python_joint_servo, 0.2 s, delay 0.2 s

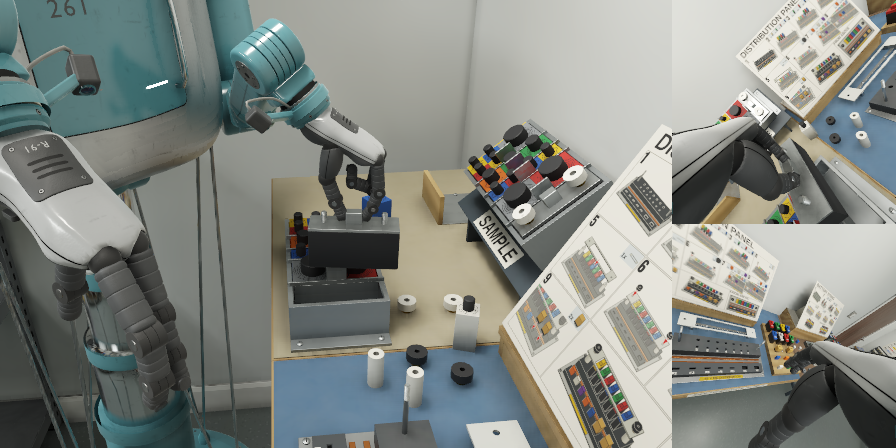R joints 31 26 -17 109 23 -93 23, 508 -253 272, 0 0 -100, 100 0 0, 96, tips 15 -12 123, 21 106 124, 4 106 125. L joints 8 2 -31 117 -30 -105 56, 391 147 175, 0 -1 -100, -80 -60 1, 6, tips 15 -33 124, 15 -63 125, 7 -45 63. Torso joints 503. Base. Camera 814 -390 512, -57 68 -46, 77 64 -1
right.servo_j([0.538, 0.460, -0.291, 1.906, 0.394, -1.626, 0.399])
right.gripper.move(0.096)
right.move_thumb(0.015, -0.012, 0.123)
right.move_index(0.021, 0.106, 0.124)
right.move_middle(0.004, 0.106, 0.125)
left.servo_j([0.141, 0.031, -0.542, 2.047, -0.518, -1.829, 0.979])
left.gripper.move(0.006)
left.move_thumb(0.015, -0.033, 0.124)
left.move_index(0.015, -0.063, 0.125)
left.move_middle(0.007, -0.045, 0.063)
torso.move(0.503)
base.move(0.000, 0.000, 0.000)

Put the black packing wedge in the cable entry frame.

right.servo_j([0.538, 0.460, -0.290, 1.909, 0.395, -1.628, 0.400])
left.servo_j([0.205, -0.001, -0.668, 1.891, -0.555, -1.893, 1.235])
left.gripper.move(0.000)
left.move_thumb(0.019, -0.063, 0.110)
left.move_index(0.021, -0.033, 0.111)
